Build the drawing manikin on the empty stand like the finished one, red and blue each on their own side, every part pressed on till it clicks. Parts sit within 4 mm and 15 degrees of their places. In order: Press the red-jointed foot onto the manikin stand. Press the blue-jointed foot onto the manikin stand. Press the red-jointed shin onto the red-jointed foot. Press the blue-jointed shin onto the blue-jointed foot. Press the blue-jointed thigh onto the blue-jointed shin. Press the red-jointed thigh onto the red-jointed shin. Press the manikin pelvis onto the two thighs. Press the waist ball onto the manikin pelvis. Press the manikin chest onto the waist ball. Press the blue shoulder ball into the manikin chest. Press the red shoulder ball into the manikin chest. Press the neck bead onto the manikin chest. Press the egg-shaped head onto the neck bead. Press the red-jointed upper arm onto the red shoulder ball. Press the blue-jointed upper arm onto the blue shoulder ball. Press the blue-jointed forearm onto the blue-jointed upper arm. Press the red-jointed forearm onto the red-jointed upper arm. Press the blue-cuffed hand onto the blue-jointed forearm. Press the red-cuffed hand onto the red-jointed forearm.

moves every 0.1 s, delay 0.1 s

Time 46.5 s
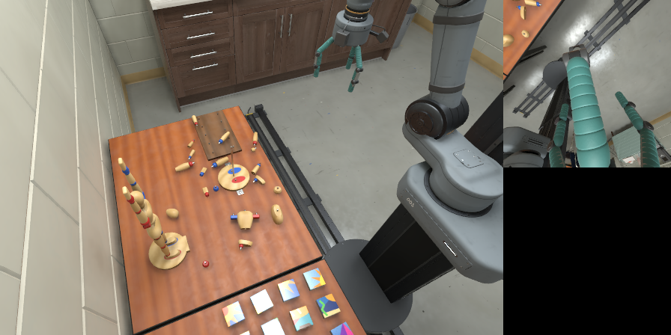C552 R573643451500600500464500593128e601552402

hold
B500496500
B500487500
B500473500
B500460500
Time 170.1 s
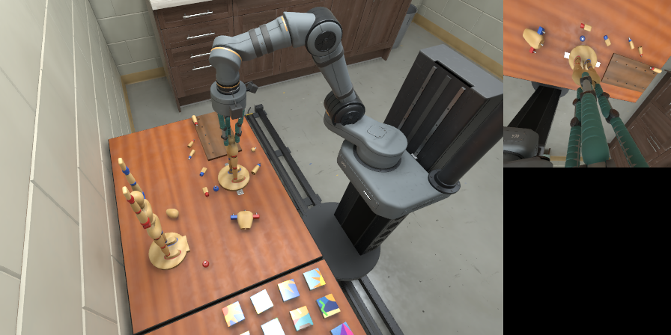C552 R484673414498600500401498515029e542589422

R500514500
R500513500
R500513500
hold
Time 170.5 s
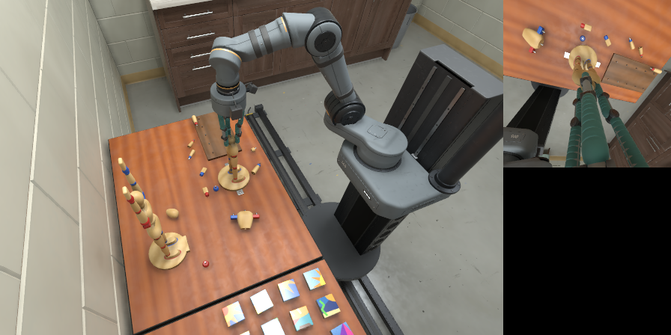C552 R484674414498600500401498515029e542590422

hold
R500509500
R500506500
R500505500500500499500
hold
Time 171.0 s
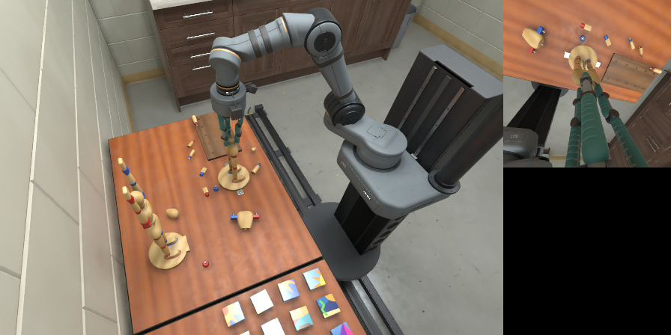C552 R484674414498600500401498515029e542590422

hold
R500503500
R500501500
R500500500
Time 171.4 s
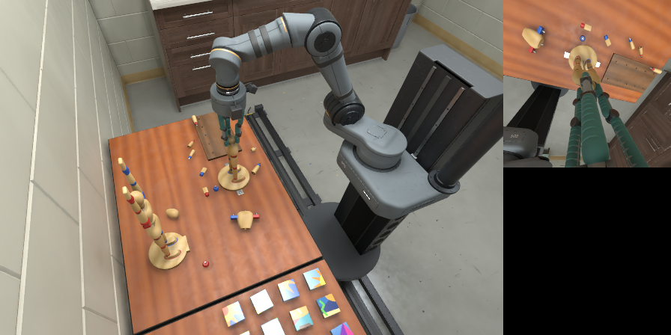C552 R484674414498600500401498515029e542590422

R500499500
R500498500
hold
hold
R500498500500501500540
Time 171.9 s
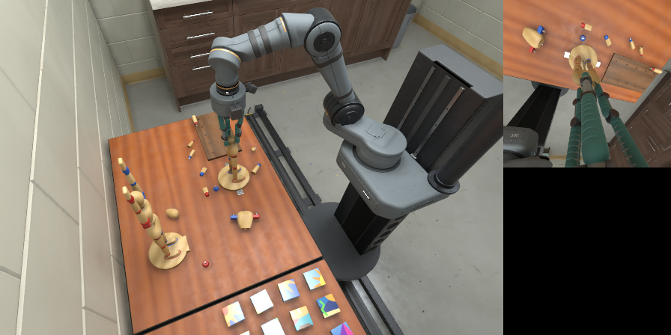C552 R484674414499600500401499515029e542590422

R500498500500501500540
R500499500500500500540
R500501500500500500540
R500501500500500500537
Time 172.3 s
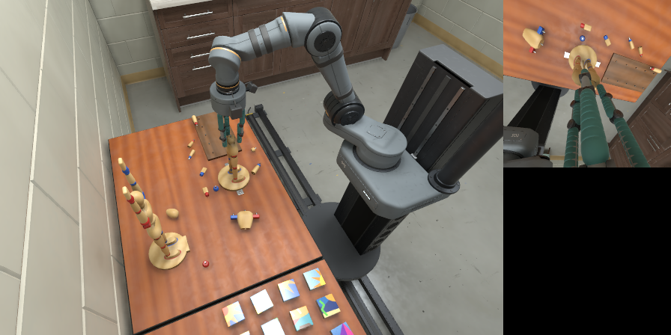C552 R484674414498600500401498515051e542589422

hold
hold
hold
hold
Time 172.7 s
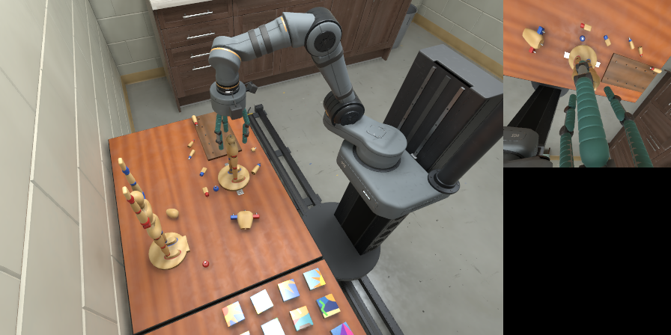C552 R484674414498600500401498515080e542589422

hold
R500498500
R500495500
R500490500
R500485500
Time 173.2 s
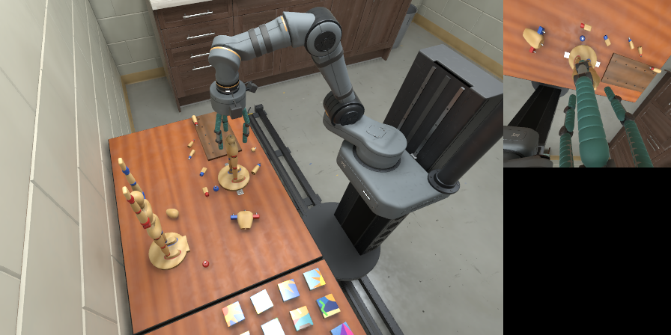C552 R484672414498600500401498515080e543589422

R500484498500498499500
R500487493501494499500
R499499485502487498500
R498513476504478497500
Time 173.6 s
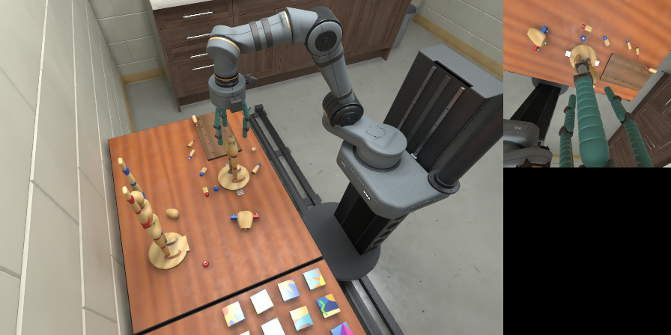C552 R483666412499600501400499509080e542589419

R498525468505471496500
R499531462505467495500
R501532461505466495500
R503532462505465496500
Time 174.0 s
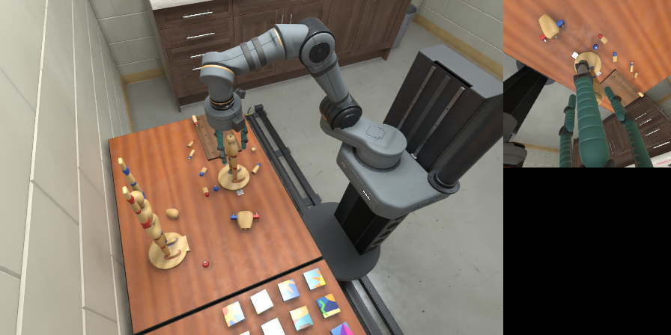C552 R483677398504600508406507466080e534593408

R506532463505465496500
R508531463505465495500
R510531463505465495500
R512531464504466495500e496514468
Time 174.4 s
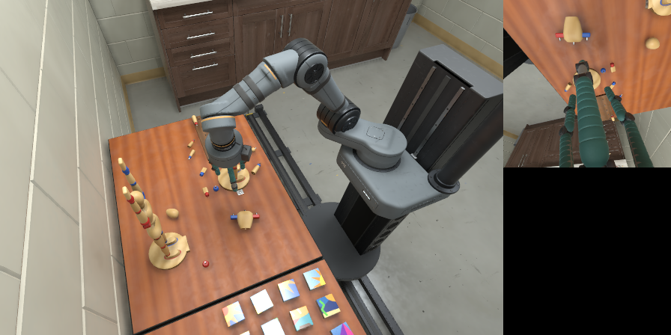C552 R485691382505598519438518424080e529598393

R515531466504466494500e498516469
R516530468504466494500
R515530473503470495500
R513530482502477496500
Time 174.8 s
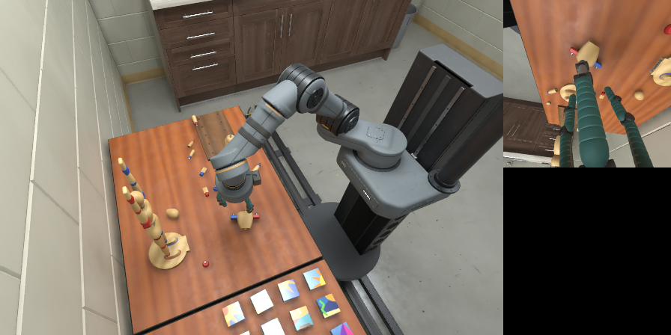C552 R491704367502596527485527405080e528605379

R509525491501486497500
R504517499500494499500
R500510501500498500500
R500505501
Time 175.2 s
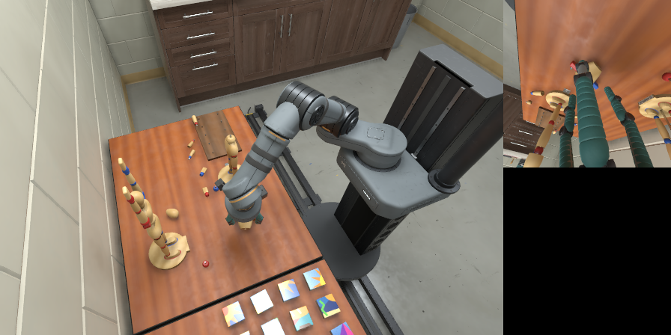C552 R495714364500596530503530405080e528609375

hold
hold
hold
hold
R500507503500500501500
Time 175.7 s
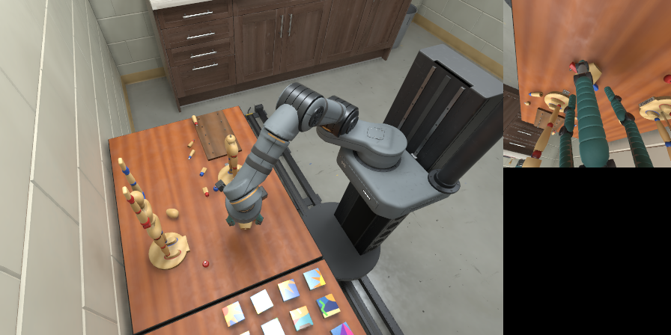C552 R494715364500596529503529404080e528609375

R500514505501500501500
R500520507501500501500
R500522507
R500517506
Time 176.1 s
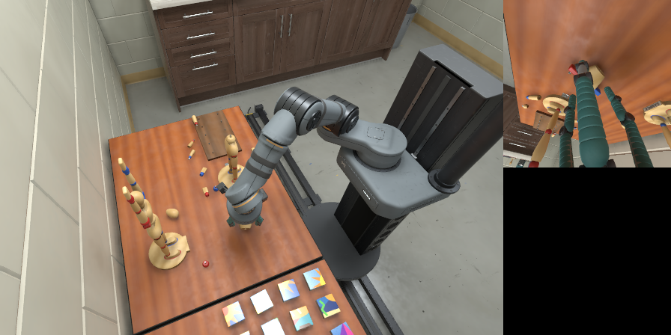C552 R495722366499595531503531405080e526612374

R500510504
R500505501
hold
hold
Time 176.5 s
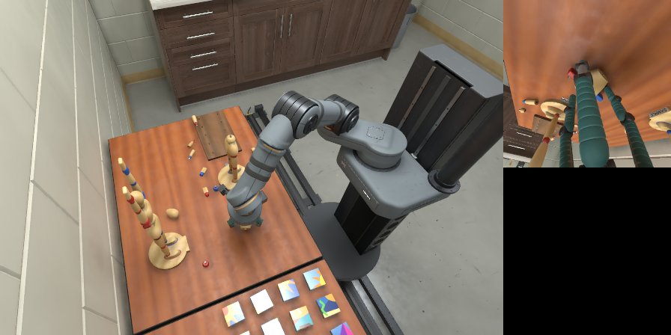C552 R495725367499595530503530405080e526614374

hold
R500500500500500500460
R500500500500501500460
R500500500500501500460
R500500500500500500460
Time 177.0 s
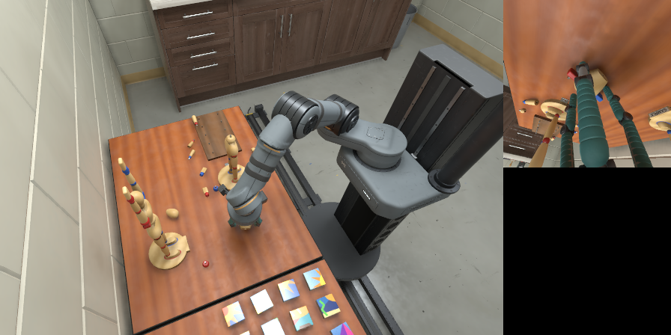C552 R494725367499595530502530405066e526614374

R500500500500499500460
R500500500500500500460
R500500500500500500490
R500500500500500500490
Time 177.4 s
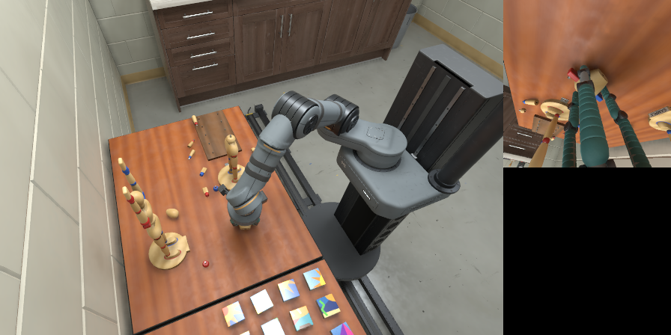C552 R495725367499595530502530405057e526614374

R500499500500500500490
R500497500
R500493500
R501485501
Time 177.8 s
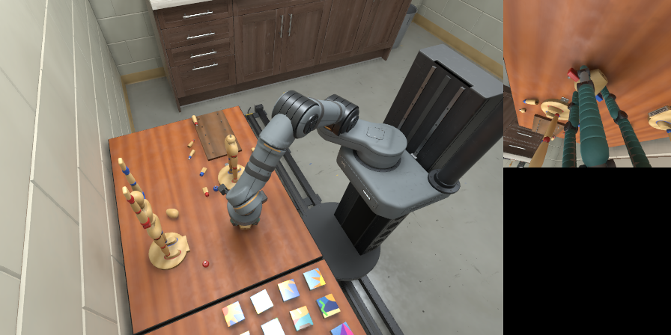C552 R494724367499595530502530405057e526613375

R503476503502499500500
R509468509508498499500
R516464517515497498500e513488494
R523461526524495498500
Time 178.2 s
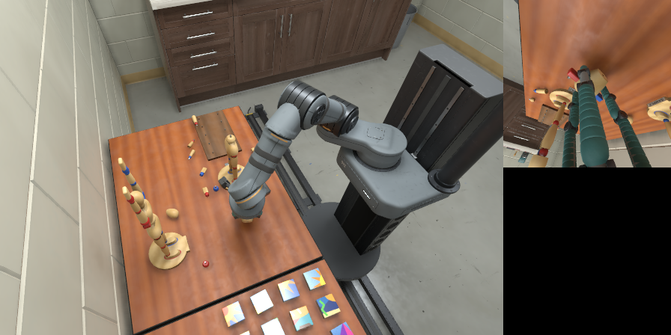C552 R498711371499592540506540408057e530607375

R526459534531493498500
R521457536535492499500
R514455536537492500500
R504453535537492503500
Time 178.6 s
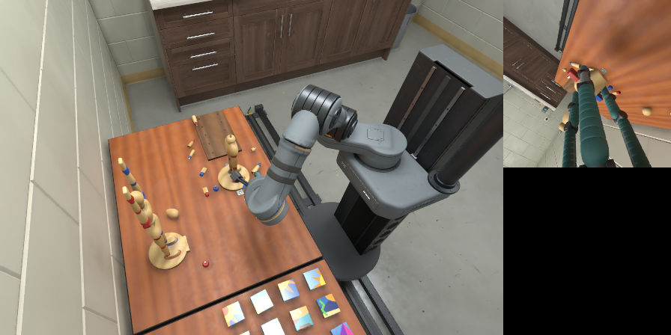C552 R507693386494564576516576437057e536605364

R495451533536492506500
R485450530535491509500
R475450527533489512500
R466452525530489513500e488514492
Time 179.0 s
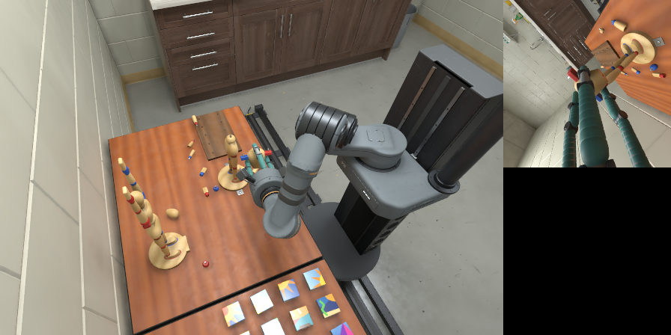C552 R501672399477519595510598483057e535608355

R461457523525489513500e482514499
R463469523519491510500e480512507
R469482521512493507500
R481492518507497504500
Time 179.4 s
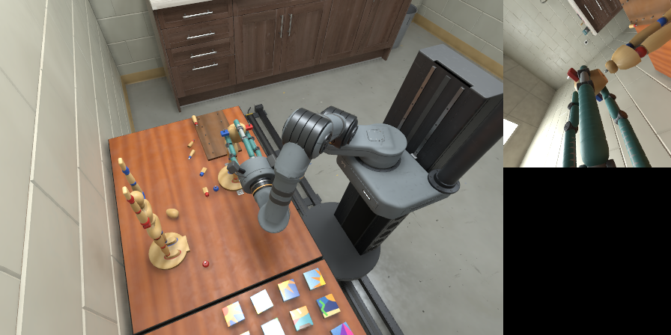C552 R487658409465489593497599510057e528612358

R491499513503499502500
R496501506
hold
hold
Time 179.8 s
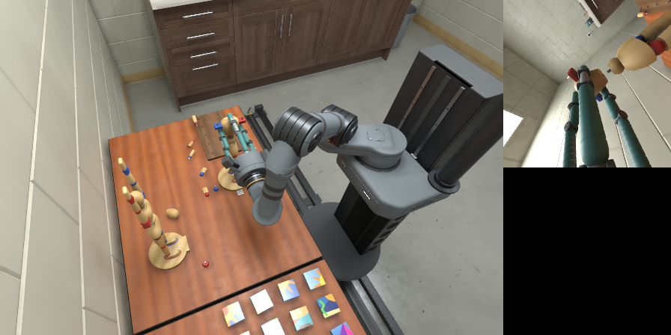C552 R484658412464486592495599513057e525613360

R500500500
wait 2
R500503500
R499506500
R499506500
R500504500500500499500
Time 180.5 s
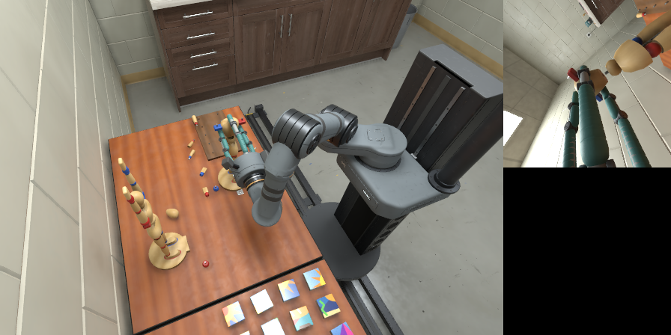C552 R484660412464486592495599513057e525615359

R500503500
R500503500
hold
R500501500
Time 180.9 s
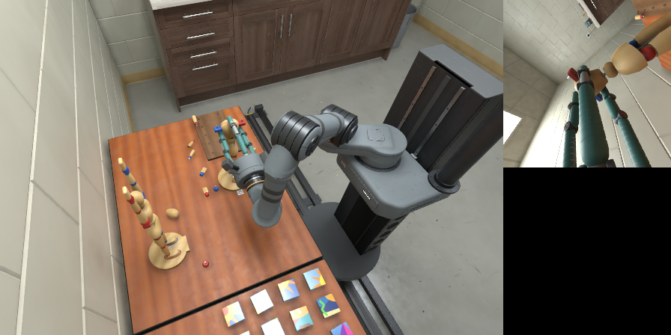C552 R484661412464486592496599513057e524616359

hold
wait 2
R500502500
R500503500
hold
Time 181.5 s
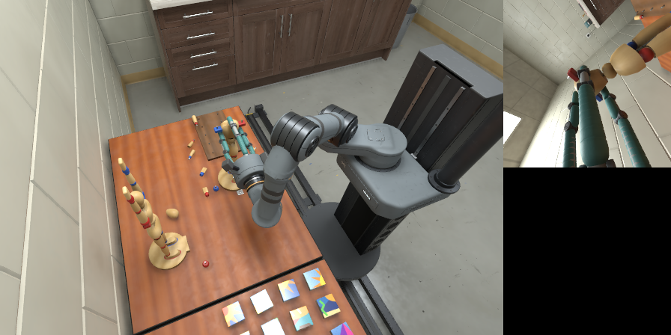C552 R484662412464486592496599513057e524616359

R500501500
hold
hold
R500500500500500500514
hold
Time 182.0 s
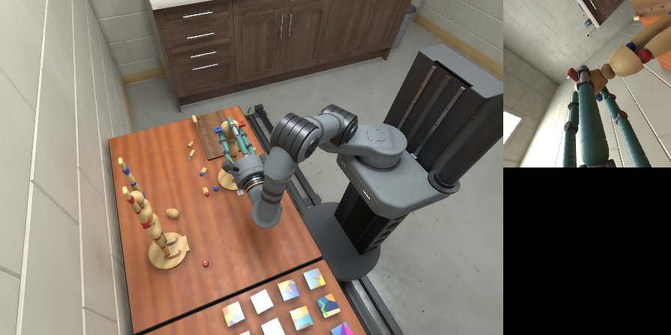C552 R484662412464486592496599513057e524617359

hold
hold
R500500499
R501500497
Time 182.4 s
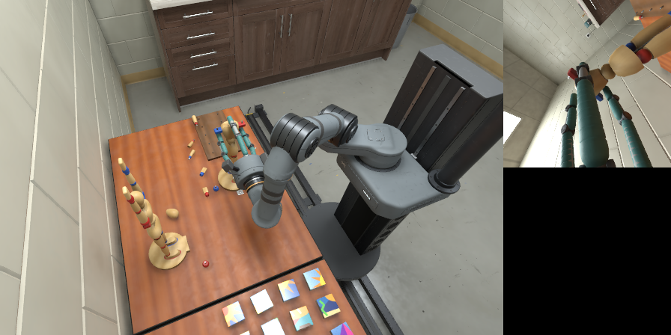C552 R484662412464486592496599513071e524617359

R503500493
R506500487500500501500
R510498482499501502500
R514493483495505506500
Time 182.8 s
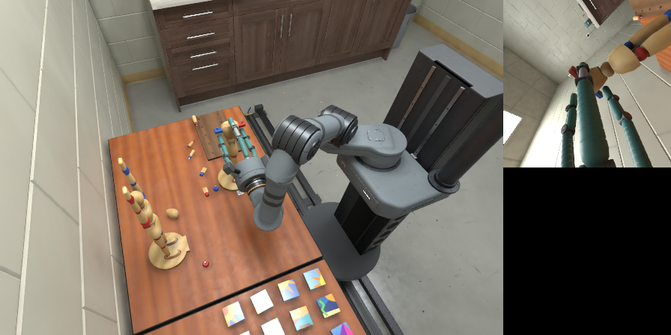C552 R486662408464486592495599513071e526617355

R518487487490510511500
R521484495486515516500
R522484500483518520500
R522487502483520522500
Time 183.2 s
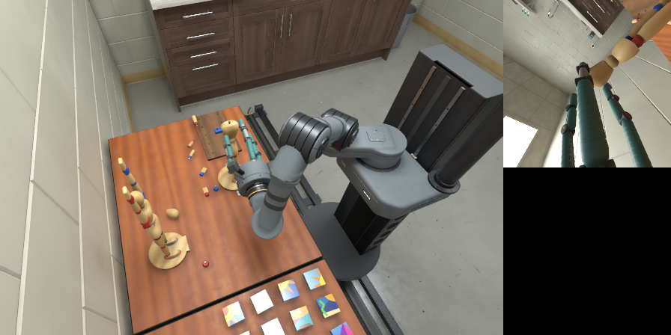C552 R494656404482497598477597499071e528608357

R520489502484520523500e501478515
R517491504485521523500
R513492506486522523500
R509494509486523523500
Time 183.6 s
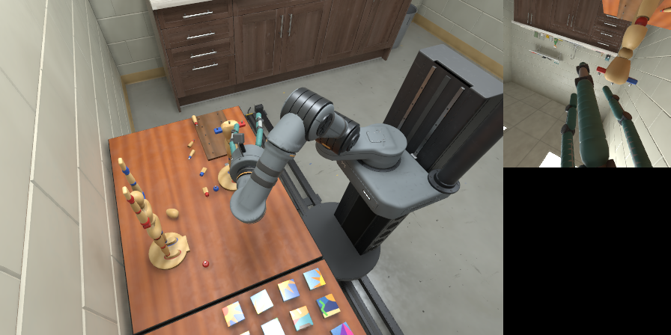C552 R502651405510520597443581489071e529600366

R506495510487523523500
R504496508488523523500e501487523
R502496506489523522500e502489521
R499497503489524522500
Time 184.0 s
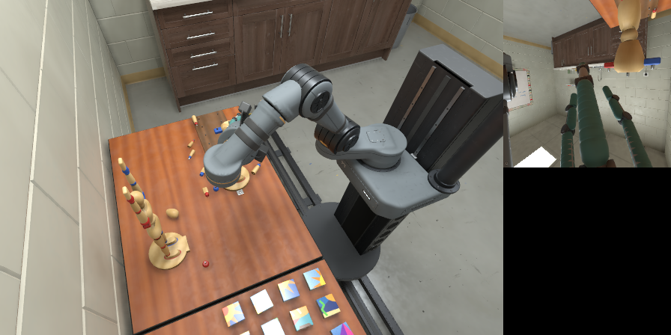C552 R504649408530546583416555500071e529594376

R496498503489525522500
R493498504489525521500
R491497502490525521500e501494521
R488497501490525521500
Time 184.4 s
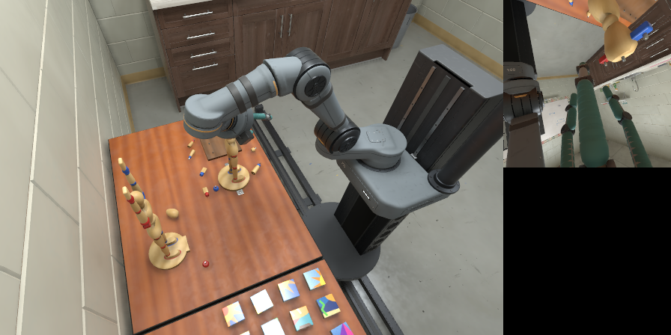C552 R502648410539570560408528527071e529592387

R486497501490525521500
R484496503489526520500
R482495504489526520500
R481494504489526520500
